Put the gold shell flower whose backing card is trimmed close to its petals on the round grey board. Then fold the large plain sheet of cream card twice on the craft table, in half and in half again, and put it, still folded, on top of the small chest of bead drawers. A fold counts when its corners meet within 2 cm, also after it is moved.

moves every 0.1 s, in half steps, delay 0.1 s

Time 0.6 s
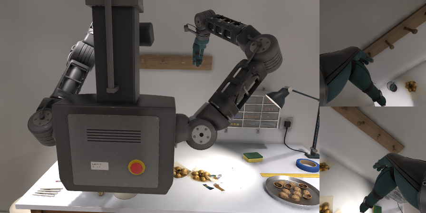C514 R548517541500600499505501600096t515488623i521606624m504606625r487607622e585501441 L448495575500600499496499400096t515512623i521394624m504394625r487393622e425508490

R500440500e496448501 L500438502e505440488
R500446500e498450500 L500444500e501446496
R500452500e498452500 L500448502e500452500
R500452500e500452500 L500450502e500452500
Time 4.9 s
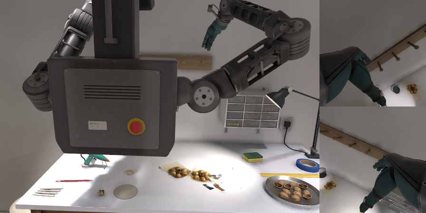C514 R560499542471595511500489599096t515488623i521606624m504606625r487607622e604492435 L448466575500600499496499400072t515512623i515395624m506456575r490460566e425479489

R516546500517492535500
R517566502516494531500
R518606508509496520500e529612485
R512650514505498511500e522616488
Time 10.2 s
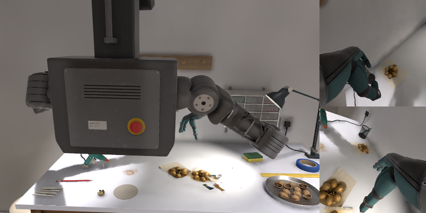C514 R541611537500600500439500579096t515488623i521606624m504606625r487607622e600578442 L457584560500600500480500402026t516481607i516424608m506456574r490460566e372558499

L509616485
L508618484500504500500e494542477
L509612485500504500500
L507604488500504500500
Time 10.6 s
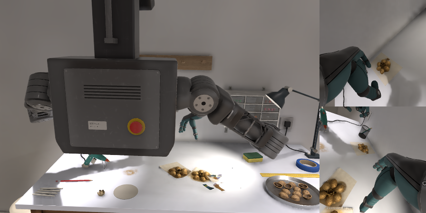C514 R541611537500600500439500579096t515488623i521606624m504606625r487607622e600578442 L459610557499600500476500403026t516481607i516424608m506456574r490460566e371569493

L505588488500504498500
L506570490
L503544495502502500500
L501520498
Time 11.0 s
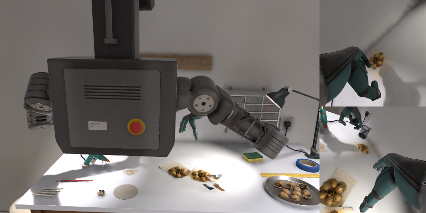C514 R541611537500600500439500579096t515488623i521606624m504606625r487607622e600578442 L460624555500600499474500403026t516481607i516424608m506456574r490460566e371574490

hold
hold
hold
B501500500
B510500500
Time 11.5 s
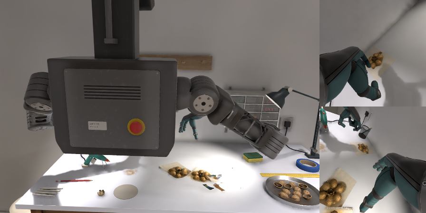C514 R541611537500600500439500579096t515488623i521606624m504606625r487607622e600578442 L460626555500600500474500404026t516481607i516424608m506456574r490460566e371576489

B525500500
B541500500
R501496512502500500500 B550500500
B550501500
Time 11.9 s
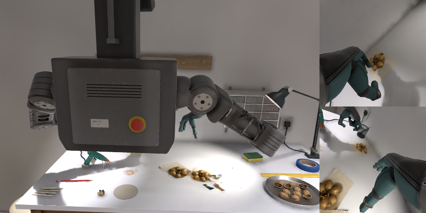C514 R541611544500600500439500579096t515488623i521606624m504606625r487607622e601578450 L460626563500600500474500404026t516481607i516424608m506456574r490460566e372576498

B539501500
B522500500
R500502492
hold
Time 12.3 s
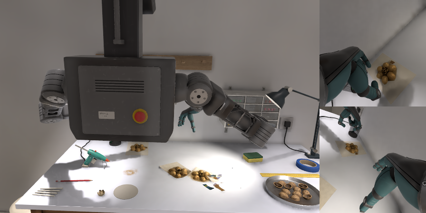C514 R541610563500600500439500579096t515488623i521606624m504606625r487607622e601578467 L461625581500600501474501404026t516481607i516424608m506456574r490460566e372576514

hold
hold
hold
hold
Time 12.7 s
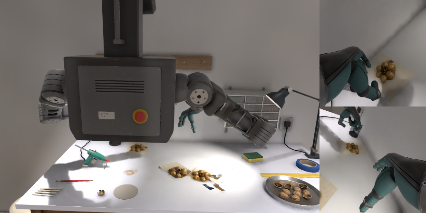C514 R541611561500600500439500579096t515488623i521606624m504606625r487607622e601578466 L461626579500600500474500404026t516481607i516424608m506456574r490460566e372576513

hold
hold
hold
hold
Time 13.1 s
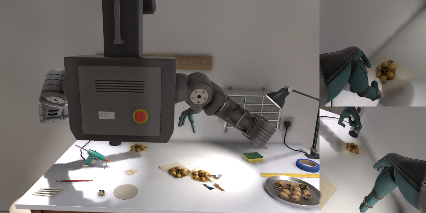C514 R542611561500600500439500579096t515488623i521606624m504606625r487607622e601578466 L461626579500600500474500404026t516481607i516424608m506456574r490460566e372576513

L505514513
L511528528500498500500
L517544545
L522552554500496500500
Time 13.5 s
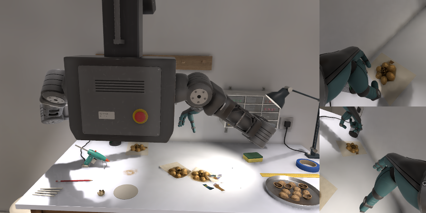C514 R541611561500600500439500579096t515488623i521606624m504606625r487607622e601578466 L462628582500600500474500403026t516481607i516424608m506456574r490460566e374576514

L523562558500496500500
L522570554500496500500
L513572538
L507568521e533514502
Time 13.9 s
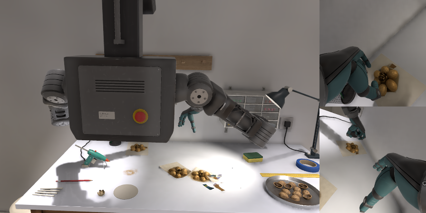C514 R542611561500600500439500579096t515488623i521606624m504606625r487607622e601578466 L466640593500600499476499403026t516481607i516424608m506456574r490460566e385580517

L502554508
L501538504
L500522500
hold
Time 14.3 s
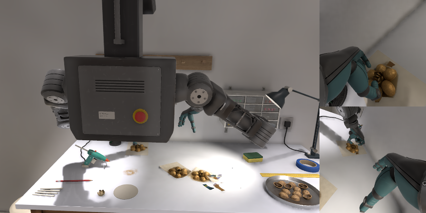C514 R542611561500600500439500579096t515488623i521606624m504606625r487607622e601578466 L467651596500600499477499403026t516481607i516424608m506456574r490460566e390583517

hold
hold
hold
L500504500
L500508500
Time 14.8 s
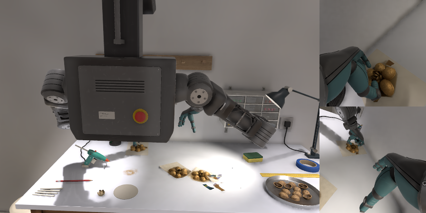C514 R542611561500600500439500579096t515488623i521606624m504606625r487607622e601578466 L467652596500600500477500403026t516481607i516424608m506456574r490460566e391583517

L500510500
L500510500
L500510500
L500510500
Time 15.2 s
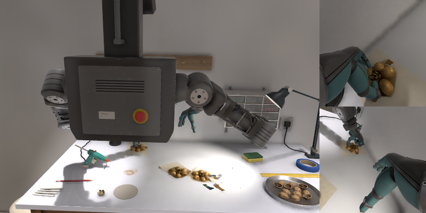C514 R542611561500600500439500579096t515488623i521606624m504606625r487607622e601578466 L467654596500600500477500403026t516481607i516424608m506456574r490460566e391584517

L500510500
L500510500
L500510500
L500510500
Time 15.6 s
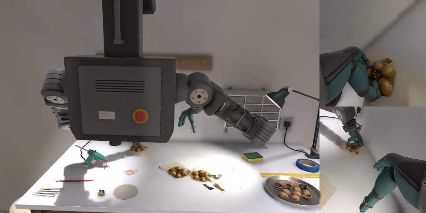C514 R542611561500600500439500579096t515488623i521606624m504606625r487607622e601578466 L467656596500600500477500403026t516481607i516424608m506456574r490460566e392584516

hold
Lt500501500
L500500498
Lt500501500
hold
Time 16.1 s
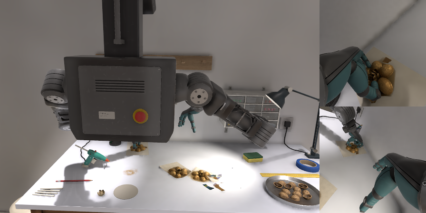C514 R542611561500600500439500579096t515488623i521606624m504606625r487607622e601578466 L467657596500600500477500403026t516482607i516424608m506456574r490460566e392585516

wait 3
Lt501495500i501505500
hold
Lt500498500i501505500
Lt500500499i501506499
hold
Li501506499
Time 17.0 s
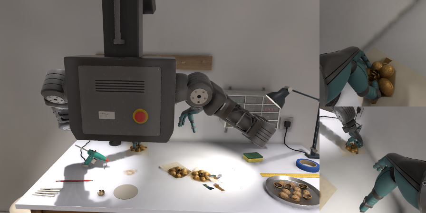C514 R542611561500600500439500579096t515488623i521606624m504606625r487607622e601578466 L467657596500600500477500403026t516482607i517426609m506456574r490460566e392584516

Lt499500500
Li500506499
Li500506499
hold
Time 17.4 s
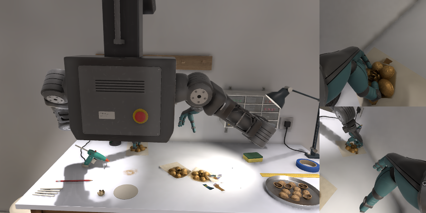C514 R542611561500600500439500579096t515488623i521606624m504606625r487607622e601578466 L467657596500600500477500403026t516483607i517428609m506456574r490460566e392584516

Li501506499
Li501507499
hold
L500504498
Li501507499
hold
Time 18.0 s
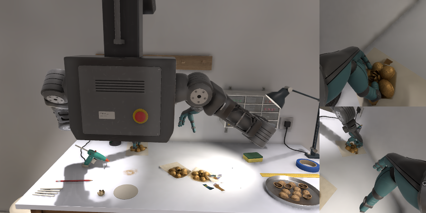C514 R542611561500600500439500579096t515488623i521606624m504606625r487607622e601578466 L467656596500600500477500403025t516484607i517430609m506456574r490460566e392584516

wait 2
Li501507498
hold
Lt500498499i501503498
Lt500494498i501505497r500500499
L500504498500500500500i501505498m500500497r500500497
hold
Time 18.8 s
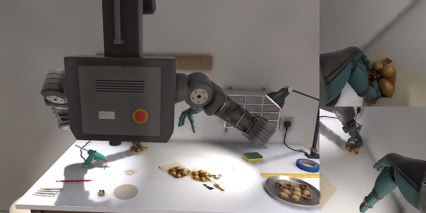C514 R542611561500600500439500579096t515488623i521606624m504606625r487607622e601578466 L467657596500600500477500403021t516481606i518434607m506456574r490460565e392585516

L500502500m500500497r500500497
Lt500497499m500500497r500499498
L500504500i501505499m501500497r500499498
Lt500496499m501500497r500499497
hold
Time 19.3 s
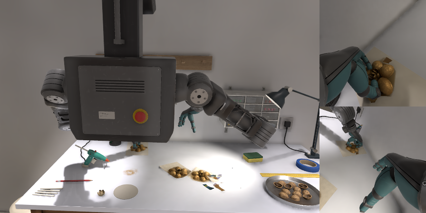C514 R542611561500600500439500579096t515488623i521606624m504606625r487607622e601578466 L467657596500600500477500403019t517479606i518434607m506456569r490459562e392585516

Lt500496499i501507498m500500497r500499497
hold
Lt500495498i501508497m500500497r500499498
hold
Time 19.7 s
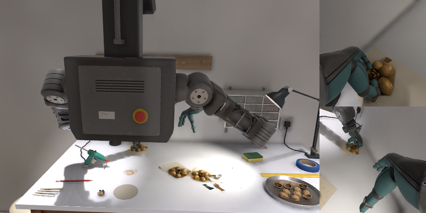C514 R542611561500600500439500579096t515488623i521606624m504606625r487607622e601578466 L467656596500600500477500403018t517478607i518433607m507456566r490458558e392585516

L500506498
Lm500499499r500499499
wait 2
L500490498
L499474496
L501452487
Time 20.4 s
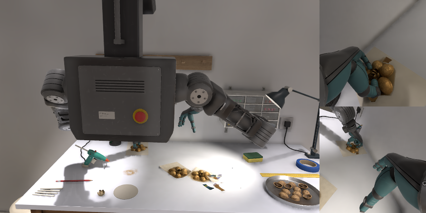C514 R542611561500600500439500579096t515488623i521606624m504606625r487607622e601578466 L467656596500600500477500403018t517477607i518433607m507455563r490456556e392585516

L499442471
L497452439
L496474408e448504474
L497494389e450510465
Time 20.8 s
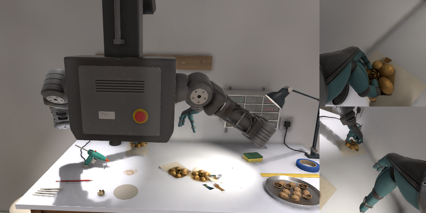C514 R542610561500600500439500579096t515488623i521606624m504606625r487607622e601578466 L467646590500600501477501403018t517477607i518433607m507455563r490456556e386583515

L497500386e456514463
L497502387498500500500e459516461
L497502386e464516462
L497502386e468514461
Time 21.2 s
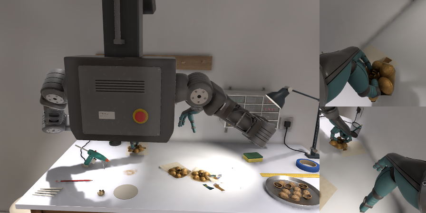C514 R542611561500600500439500579096t515488623i521606624m504606625r487607622e601578466 L466645568500600501477501403018t517477607i518433607m507455563r490456556e376586507

L497504386e472514460
L497502387e476514461
L497502387e478516462
L497502387e482516461
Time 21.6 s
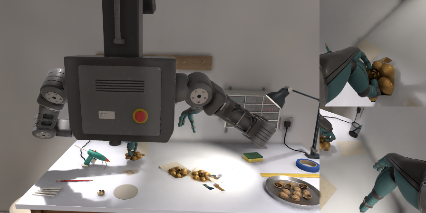C514 R542611561500600500439500579096t515488623i521606624m504606625r487607622e601578466 L465646545500600500477500403018t517477607i518433607m507455563r490456556e370589499

L497502386e486518460
L497500387e488518460
L497502386t498496497m500500499r500500499e492520459
L497502387e494518458
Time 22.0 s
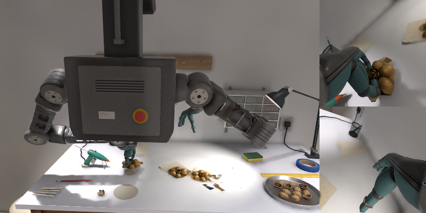C514 R542611561500600500439500579096t515488623i521606624m504606625r487607622e601578466 L465646523500600500477500403018t517477607i518433607m507455563r490456556e367592491

L497502387e497520455
L497502387e499522455
L496504390e502522456
L497512404
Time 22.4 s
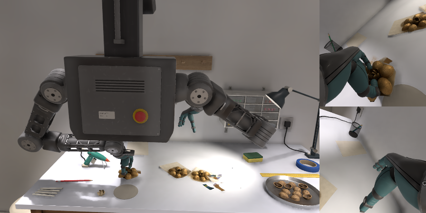C514 R542611561500600500439500579096t515488623i521606624m504606625r487607622e601578466 L464646500500600500477501403018t516477607i518433607m507455562r490456555e366596482

L498524426
L499534455
L499536480
L499524494498500500500
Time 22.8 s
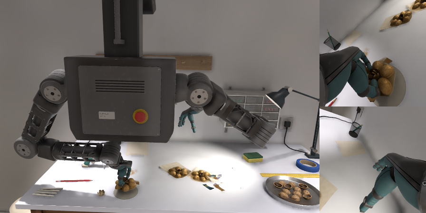C514 R542611561500600500439500579096t515488623i521606624m504606625r487607622e601578466 L464650484500600501477501403018t516477607i518433607m507455562r490456555e367599475

hold
hold
hold
L500502502
L500506500
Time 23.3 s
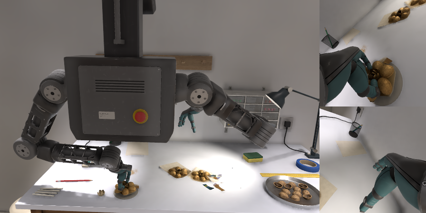C514 R542611561500600500439500579096t515488623i521606624m504606625r487607622e601578466 L463653484500600500477500403018t516477607i518433607m507455562r490456555e367600474

L500510500
L501512498
L501512498
L501512498
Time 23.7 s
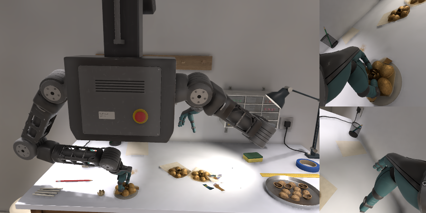C514 R542611561500600500439500579096t515488623i521606624m504606625r487607622e601578466 L463655484500600500477500403018t516477607i518433607m507455562r490456555e367600474

L500510498
L500500500
hold
hold
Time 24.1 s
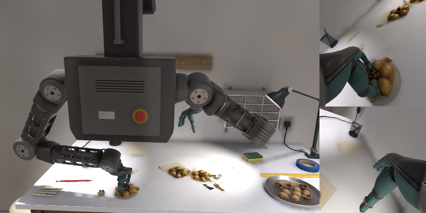C514 R542611561500600500439500579096t515488623i521606624m504606625r487607622e601578466 L464656483500600500477500403018t516477607i518433607m507455562r490456555e367600474

hold
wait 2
Lt500496498i501507498
Lt500498499i500504499
L500498500t500501500i500500501
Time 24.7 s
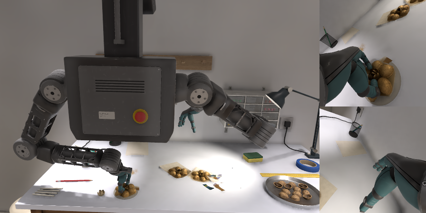C514 R542611561500600500439500579096t515488623i521606624m504606625r487607622e601578466 L464656483500600500477500403018t516477608i518433607m507455562r490456555e367600474

Lt500503500i500498500
Lt499505500i500496499
Li500496499
Lt500501499i500496500m500501502r500501502
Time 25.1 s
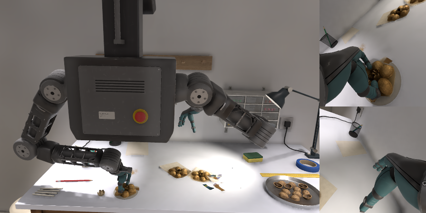C514 R542611561500600500439500579096t515488623i521606624m504606625r487607622e601578466 L464656483500600500477500403023t516481608i517430607m507455562r490456555e367600474

Lt501499499i500497501m500501506r500502506
R499502502500496500500t500503501i500498501m500499500r500498500 L500490500t501498499i499498501m500500507r500503506
R496508507500488498500t500509503i500495502m500497501 L500474500m499499507r500502507
R493514514499480496500t500504501i500498501m500499500 L499452506m499500506r500501505
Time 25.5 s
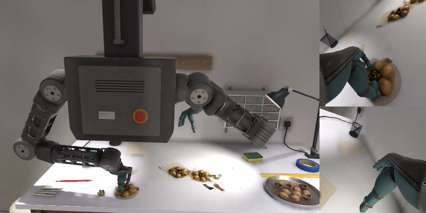C514 R541611561500600500438500578096t515489623i521605625m504606625r487606622e601578467 L464655483500600500477500403024t516480607i517427608m507456568r490459561e367600474

R492518518499474496500t500499500i500501500m500499500 L498432517r500500504
R491522521497468495500i500502499 L498430542502498500500m500501503e498490525
R489524523497464495500 L498444575500494500500e499486539
R488526526497462495500 L497462604500492500500e499484546
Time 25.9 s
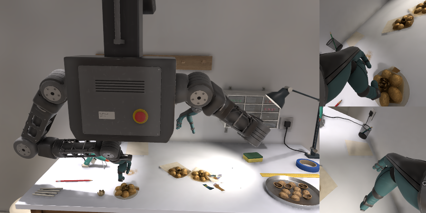C514 R540615565503600499424503565096t515490624i521602625m504604626r488605622e598580472 L463643488500600500478500402023t516480607i516427608m506457574r490460566e366599476

R488526526499462494500 L496474616500490500500e498482544
R489526523499462494500 L496482616500490500500e500480543
R489526521497462495500 L496486616500490500500e502480543
R489528523496462493500 L496486616500492500500e504482542
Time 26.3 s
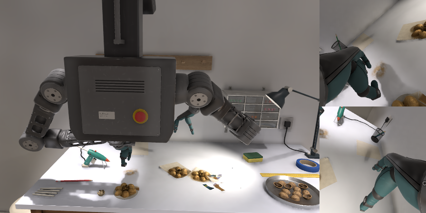C514 R538620570507600499410507542096t515490624i521599626m504604626r488605622e593582481 L462637511500600499485499401023t516480607i516427608m506457574r490460566e366595485

R487526524498462492500 L496486618502492500500e508482541
R489524523499464494500 L494484619502490500500e512482540
R491522521497468497500 L494486617502490500500e514484540
R492520516497472497500 L496486616500490500500e518486541
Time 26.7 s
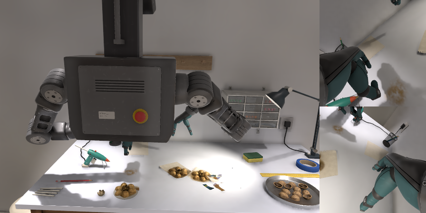C514 R536625574512599499402512518096t515490624i521599626m504604626r488605622e587582490 L461634534500600500491500400023t516480607i516427608m506457574r490460566e368592493

R493516512499478496500 L496486616500492500500e522486540
R496510509499486496500 L496484616500492500500e525484541
R499504504500494498500 L496486616502492500500e527484541
L495486613502490500500e530484540
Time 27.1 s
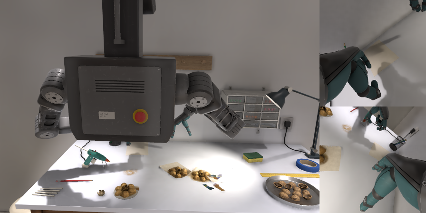C514 R534628577514599499401514504096t515490624i521599626m504604626r488605622e582582496 L461632557500600499496499400023t516480607i516427608m506457574r490459566e372589501

L495486604502492500500
L496490585500492500500
L496492569
L498494544502496500500
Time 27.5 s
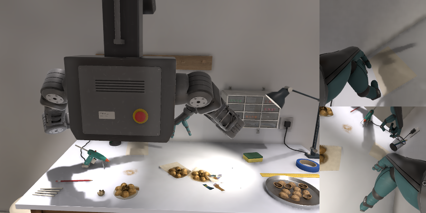C514 R534628577514599500401514504096t515490624i521599626m504604626r488605622e582582496 L460629577500600499502499400023t516480607i516427608m506457574r490459566e378586509

L499496521
hold
hold
hold
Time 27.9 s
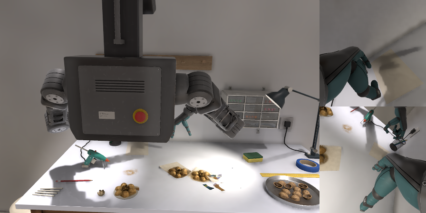C514 R534628576514599499401514504096t515490624i521599626m504604626r488605622e582582496 L460629581500600500503500400023t516480607i516427608m506457574r490459566e380585510

hold
Lt501501504i500497505m500500504r500501501
Lt502509513i500487514m499497521r500502514
Lt500521517i501475516m498475542r499493538
Lt499528512i503473510m498451544r498456553
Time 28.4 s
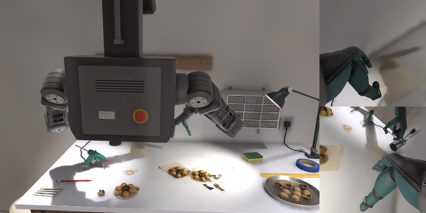C514 R534628576514599499401514504096t515490624i521599626m504604626r488605622e582582496 L460629581500600500503500400033t518485615i516418618m505457587r490462574e380585510

Lt499523504i505483503m499442529r498438542
Lt498513499m500465511r499447518
Li502498500m500481501r500469501
Lm500492500r500487498
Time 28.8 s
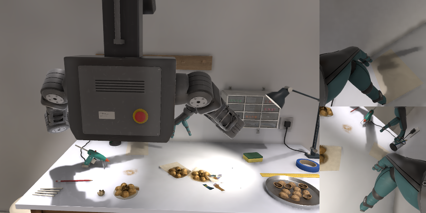C514 R534628576514599499401514504096t515490624i521599626m504604626r488605622e582582496 L460629581500600500503500400096t516511623i521395625m504400626r488403623e380585510

Lm500494499
Lr500497499
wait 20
R500504500 L501502504t500498501i500501500m500503500r500503500
R496518501 L506516517m500502500r500502500
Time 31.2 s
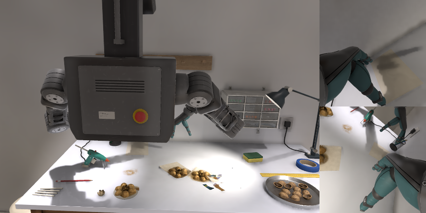C514 R534628576514599499401514504096t515490624i521599626m504604626r488605622e582582496 L460629581500600500503500400096t515512623i521396625m504394625r488393622e380585510

R492536500 L516534531
R486552501 L525554550502498501500t500499500i500497499
R484560502 L531566558504496501500
R484562502 L527574553e557508515
